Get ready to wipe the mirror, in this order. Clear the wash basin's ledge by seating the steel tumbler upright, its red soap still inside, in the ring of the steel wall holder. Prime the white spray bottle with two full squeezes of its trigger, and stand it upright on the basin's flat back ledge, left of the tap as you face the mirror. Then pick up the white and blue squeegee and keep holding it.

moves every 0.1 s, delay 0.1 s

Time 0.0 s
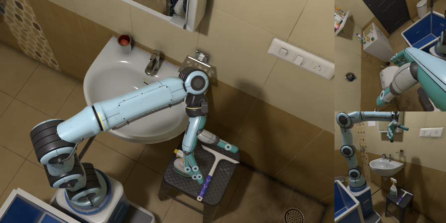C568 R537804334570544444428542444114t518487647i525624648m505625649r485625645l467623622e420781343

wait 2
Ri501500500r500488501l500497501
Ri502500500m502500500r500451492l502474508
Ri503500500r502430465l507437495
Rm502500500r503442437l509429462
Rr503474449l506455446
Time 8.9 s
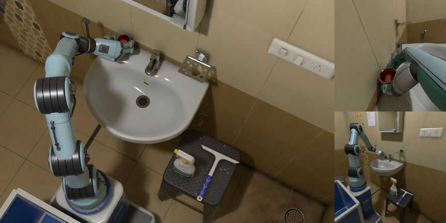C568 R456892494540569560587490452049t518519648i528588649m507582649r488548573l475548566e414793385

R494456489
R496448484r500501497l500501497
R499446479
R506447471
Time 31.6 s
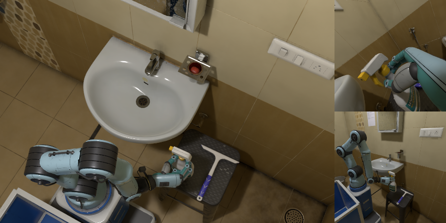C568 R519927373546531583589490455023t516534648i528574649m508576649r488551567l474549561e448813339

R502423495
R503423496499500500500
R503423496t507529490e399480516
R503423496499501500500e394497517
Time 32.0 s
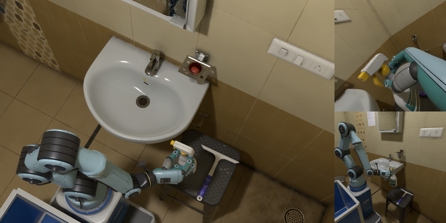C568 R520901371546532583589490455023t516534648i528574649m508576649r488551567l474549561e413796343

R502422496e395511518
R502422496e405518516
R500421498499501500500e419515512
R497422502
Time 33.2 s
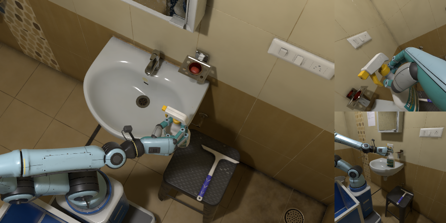C568 R510849385548533581587489453023t518534648i528574649m508575649r488551567l474549561e353811330

R486498518
R487498517
R487499518e506549458
R487499518e512538456
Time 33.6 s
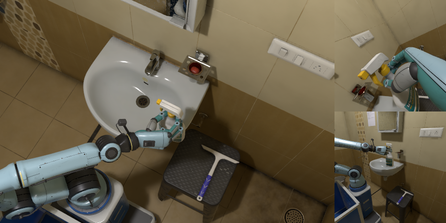C568 R505849390548533581588489453023t517534648i528574649m508575649r488551567l474549561e351825316

R484499521e522525447
R480498525500500500500e534515439
R478497529e547507435
R476498532e558501438
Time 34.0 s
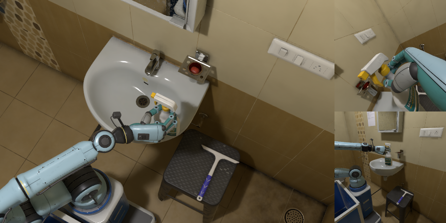C568 R499849398548534581588490453023t517534648i528574649m508575649r488551567l474549561e361836295

R475498533e566493446
R474499534t507530489m498486494e571485457
R474499535e573477470
R472499538e577469483
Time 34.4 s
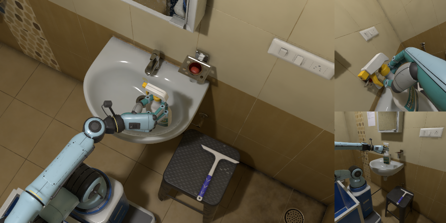C568 R491849408548534581587490452023t518534648i528574649m507575649r488551567l474549561e383833280

R470500541e578461497
R467501545e577455513
R463501549e573454529
R460502554
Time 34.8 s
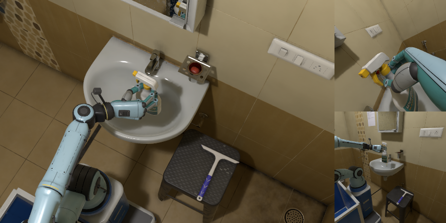C568 R481850421548534581587490452023t518534648i528574649m506575649r488551567l474549561e407820282

R457502558501499499500
R455502560
R455503561t505529490
R455503561
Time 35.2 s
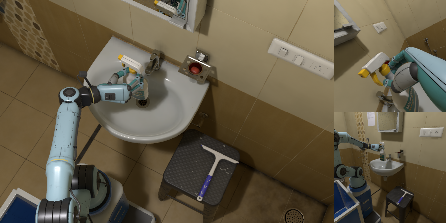C568 R467850439548532581587489452023t518534648i528574649m506575649r488551567l474549561e422810301

R458505563
R462506564e498488575
R468507565
R474508565
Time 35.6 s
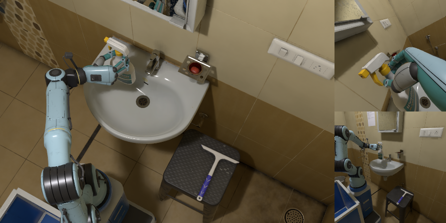C568 R455852456548533581587489453023t518534648i528574649m506575649r488551567l474549561e423805319

R482509565501499500500
R489510565
R496511563
R501511560501499499500
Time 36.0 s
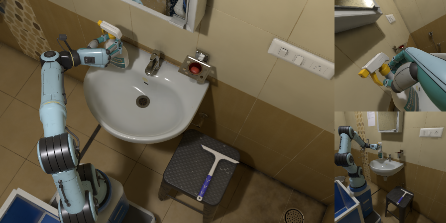C568 R448854477548532582587490453023t518534648i528574649m506575649r488551567l474549561e418804342

R505511551
R506508540
R506505524501500500500
R504501512
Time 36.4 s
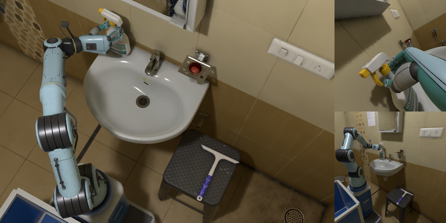C568 R449858493548531582587489453023t518534648i528574649m506575649r488551567l474549561e414806361

hold
hold
hold
Rt504529490m501487495
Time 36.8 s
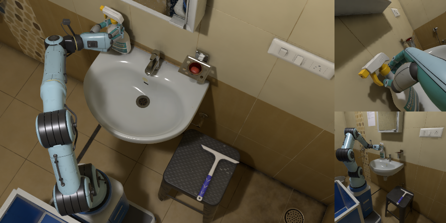C568 R449858495548531582587490453023t518534648i528574649m506575649r488551567l474549561e414806362

R500499500
R502504502
R503510505
R503513505
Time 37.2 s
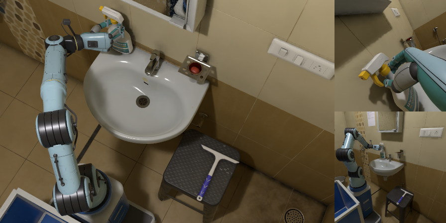C568 R450859495548531582588490453023t517534648i528574649m508576649r488551567l474549561e414806363

R502513504
R501508501
hold
hold
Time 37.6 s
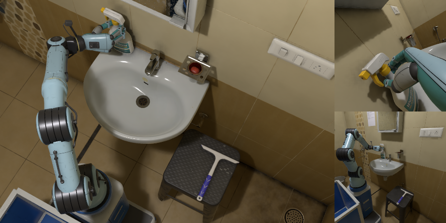C568 R450863496548531582588490453023t517535648i528574649m508576649r488551567l474549561e414807365

hold
R500501500t503515496i499493498m499493497
Rt499500500i500499500m500499500
Rt500499500i500501500m500501500
hold
Rt500500499i500501500m500501500
Rt500499500
Rt500496500i500505500m500504500r500500501l500500501
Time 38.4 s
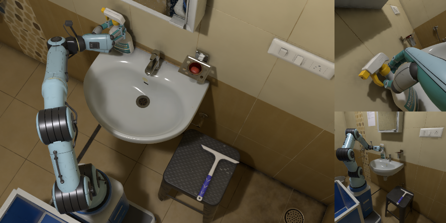C568 R450863496548531582588490453028t517532648i528577650m508579650r488551567l474549561e414807366

Rt501493500i500510499m500508499r500498505l501497503
Rt501494500i499511499m500510499r500499504l501498506
Ri500507499m500506499r500498508l500499504
Ri500501500m500501500l500500502
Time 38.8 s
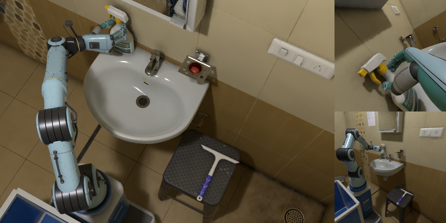C568 R450864496548531582588490453045t518526648i528588649m508588649r488549572l474547566e414807366

Rm500498500r500499505l500500502
Ri500498500
Ri500499500r500500502l500500502
Rl501500502
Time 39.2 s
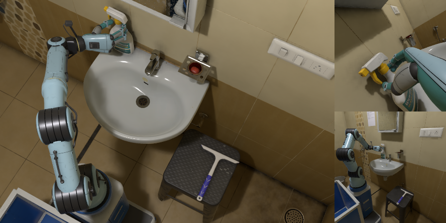C568 R450864496548531582588490453044t518525648i528587649m508587649r488548577l474547568e414807366

hold
Rl500500502
Rl500500502
hold
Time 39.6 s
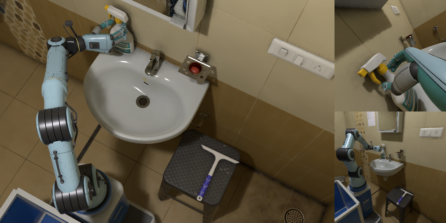C568 R450864496548531582588490453044t518525648i528587649m508587649r488548578l474547570e414807366

hold
hold
hold
hold
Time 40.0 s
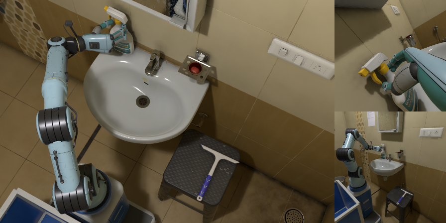C568 R450864496548531582588490453044t518525648i528587649m508587649r488548578l474547571e414807366

hold
hold
R495499490
R489498479
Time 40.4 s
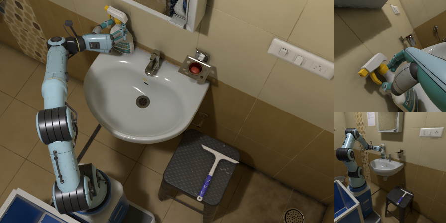C568 R450864496548531582588490453044t518525648i528587649m508586649r488548578l474547571e414807365

R483497467e502499471
R482496459500501500500
R489497450498505501500
R498498441497509502500
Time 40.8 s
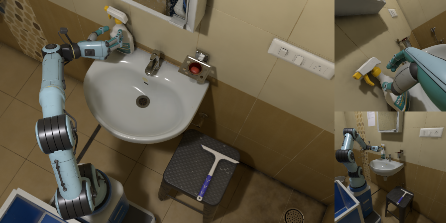C568 R446863486548531582587490452044t518525648i528587649m508586649r488548578l474547571e414807358

R507498434496513503500
R514498431496514504500
R520499430495515504500
R526501430495515504500
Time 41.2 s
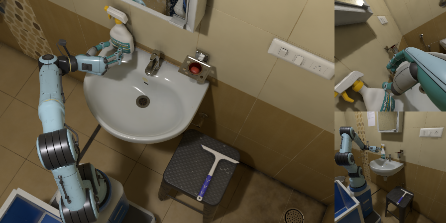C568 R449862466557535574581490443044t518525648i528586649m508586649r488548578l474547571e417805346

R531503432495514504500
R536505434495512504500e507504451
R542507437496510504500e504507449
R546509439496509504500e499509448
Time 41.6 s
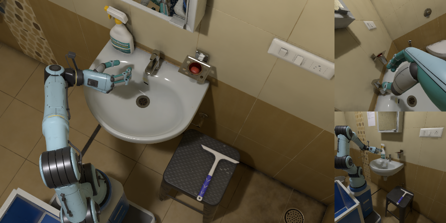C568 R459864444565541564573490433044t518525648i528586649m508586649r488548578l474547571e421804331

R549510441496508504500
R550511442496507504500
R551511443497506504500
R551511443497506504500
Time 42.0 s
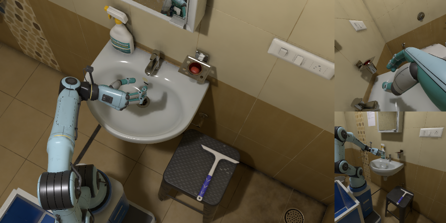C568 R475867426567546558569490428044t518525648i528586649m508586649r488548578l474547571e420807315

R551511443497506504500
R551511443497506504500e456512472
R551511442496506504500e450511483
R551510442496506504500e446510495
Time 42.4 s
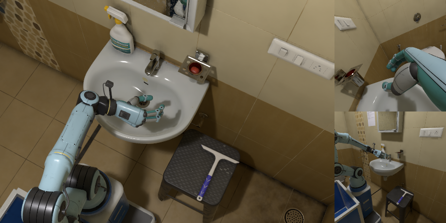C568 R494872407568551552565491424044t518525648i528586649m508586649r488548578l474547571e406811300

R550511443496506504500
R549511444497506503500
R548514446497505503500
R548517447496505503500
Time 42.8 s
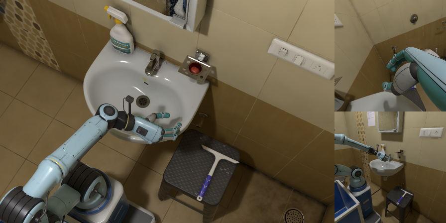C568 R508875392568556547561491422044t518525648i528586649m508586649r488548578l474547571e393813302

R548522448496504504500e475498551
R548528448495503504500e488499555
R547536451495501504500e501501556
R545543454494500505500e514504553
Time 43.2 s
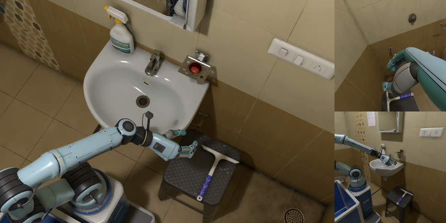C568 R525884375567561542560490420044t518525648i528586649m508586649r488548578l474547571e382812320

R541551459494498505500
R537557463494497505500
R532563469494495505500
R528567475494494505500
